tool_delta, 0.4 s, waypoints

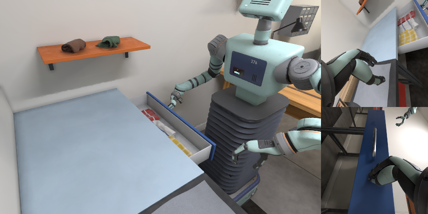R 57 702 1064, -71 63 -33, 14 -33 -93, 0, tips 13 34 103, 18 43 105, 4 35 101. L 284 460 416, -13 99 4, 94 14 -30, 43, tips 13 -11 104, 18 -68 105, 3 -67 105. Base. Camera 1414, 2 53 85, 100 -3 0

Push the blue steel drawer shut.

R474520540500502500500t499503499i500499500m499507504 L499499501500500500500t500499500i500500500m500501500 B500500500
